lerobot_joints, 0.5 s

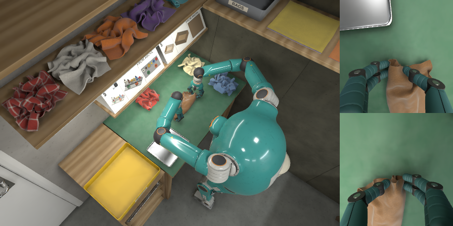R joints 61 62 -61 98 -104 81 36, 460 -269 17, 0 1 -100, -98 -22 0, 26, tips 0 -22 144, 12 21 145, -12 22 146. L joints 85 21 -78 78 -102 80 65, 457 -34 18, 0 -1 -100, 99 -15 0, 28, tips 0 22 144, 12 -23 146, -12 -22 146. Torso joints 477. Base. Camera 11 637 1422, 30 -41 -86, -79 -61 1
{"right_j1.pos": 61.4, "right_j2.pos": 61.9, "right_j3.pos": -60.9, "right_j4.pos": 98.4, "right_j5.pos": -104.0, "right_j6.pos": 81.2, "right_j7.pos": 35.9, "right_grip.pos": 21, "right_thumb_x.pos": 0.0, "right_thumb_y.pos": -21.8, "right_thumb_z.pos": 143.8, "right_index_x.pos": 11.5, "right_index_y.pos": 21.2, "right_index_z.pos": 145.5, "right_middle_x.pos": -11.5, "right_middle_y.pos": 21.9, "right_middle_z.pos": 145.6, "left_j1.pos": 84.6, "left_j2.pos": 21.5, "left_j3.pos": -78.4, "left_j4.pos": 77.8, "left_j5.pos": -101.8, "left_j6.pos": 80.2, "left_j7.pos": 65.1, "left_grip.pos": 22, "left_thumb_x.pos": 0.0, "left_thumb_y.pos": 22.1, "left_thumb_z.pos": 143.9, "left_index_x.pos": 11.5, "left_index_y.pos": -22.9, "left_index_z.pos": 145.5, "left_middle_x.pos": -11.5, "left_middle_y.pos": -22.3, "left_middle_z.pos": 145.7, "t1.pos": 476.9, "forward.pos": 0.0, "left.pos": 0.0, "turn_left.pos": 0.0}

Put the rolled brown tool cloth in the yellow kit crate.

{"right_j1.pos": 61.4, "right_j2.pos": 61.7, "right_j3.pos": -60.9, "right_j4.pos": 98.2, "right_j5.pos": -104.1, "right_j6.pos": 81.1, "right_j7.pos": 35.8, "right_grip.pos": 21, "right_thumb_x.pos": 0.0, "right_thumb_y.pos": -21.8, "right_thumb_z.pos": 145.5, "right_index_x.pos": 11.5, "right_index_y.pos": 20.4, "right_index_z.pos": 147.0, "right_middle_x.pos": -11.5, "right_middle_y.pos": 20.3, "right_middle_z.pos": 146.4, "left_j1.pos": 84.5, "left_j2.pos": 21.4, "left_j3.pos": -78.5, "left_j4.pos": 77.6, "left_j5.pos": -101.9, "left_j6.pos": 80.1, "left_j7.pos": 65.0, "left_grip.pos": 19, "left_thumb_x.pos": 0.0, "left_thumb_y.pos": 21.1, "left_thumb_z.pos": 144.9, "left_index_x.pos": 11.5, "left_index_y.pos": -19.5, "left_index_z.pos": 146.5, "left_middle_x.pos": -11.5, "left_middle_y.pos": -20.4, "left_middle_z.pos": 146.7, "t1.pos": 476.8, "forward.pos": 0.0, "left.pos": 0.1, "turn_left.pos": 0.0}
